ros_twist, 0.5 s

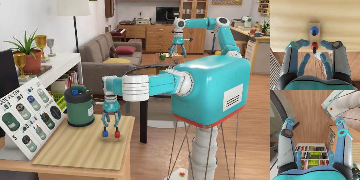R 427 -208 320, 0 0 -100, 0 100 0, 126, tips 0 -73 123, 72 0 123, 0 72 123, -72 0 123. L 242 500 108, 0 0 -100, 100 -2 0, 45, tips 0 29 123, 28 0 123, 0 -29 123, -29 0 123. Base. Camera -588 1041 685, 71 -59 -38, -64 -77 0

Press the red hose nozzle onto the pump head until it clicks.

right_twist: {linear: {x: 0.000, y: 0.000, z: 0.000}, angular: {x: 0.00, y: 0.00, z: 0.00}}
right_gripper: {position: 0.126}
right_thumb: {thumb_x: 0.000, thumb_y: 0.000, thumb_z: 0.000}
right_index: {index_x: 0.000, index_y: 0.000, index_z: 0.000}
right_middle: {middle_x: 0.000, middle_y: 0.000, middle_z: 0.000}
right_ring: {ring_x: 0.000, ring_y: 0.000, ring_z: 0.000}
left_twist: {linear: {x: -0.020, y: -0.018, z: -0.015}, angular: {x: 0.00, y: 0.00, z: 0.00}}
left_gripper: {position: 0.045}
left_thumb: {thumb_x: 0.000, thumb_y: 0.000, thumb_z: 0.000}
left_index: {index_x: 0.000, index_y: 0.000, index_z: 0.000}
left_middle: {middle_x: 0.000, middle_y: 0.000, middle_z: 0.000}
left_ring: {ring_x: 0.000, ring_y: 0.000, ring_z: 0.000}
cmd_vel: {linear: {x: 0.000, y: 0.000}, angular: {z: 0.000}}
